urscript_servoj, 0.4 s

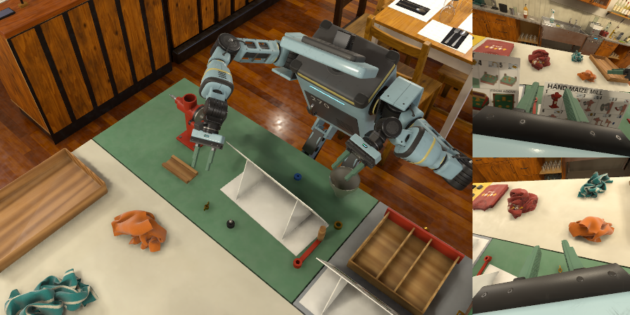R joints 143 27 -117 76 -88 35 31, 737 -131 273, 71 31 -63, 41 -91 1, 41. L joints 108 72 -47 137 -120 74 54, 497 280 366, 90 -17 -39, -18 -98 1, 49. Torso joints 397. Base. Camera 1393 634 1501, -48 -43 -76, -67 74 0
servoj([2.5028, 0.4731, -2.0496, 1.3295, -1.5373, 0.6173, 0.5475]) # right
rq_move(159) # right
servoj([1.8769, 1.2555, -0.8201, 2.3859, -2.1028, 1.2884, 0.9450]) # left
rq_move(142) # left
set_torso([0.397])
set_base([0.000, 0.000, 0.0000])

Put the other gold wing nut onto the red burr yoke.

servoj([2.5206, 0.4834, -2.0573, 1.3612, -1.5557, 0.6170, 0.5769]) # right
servoj([1.8815, 1.2691, -0.8113, 2.4022, -2.0917, 1.2901, 0.9515]) # left
set_base([0.060, -0.004, -0.0038])
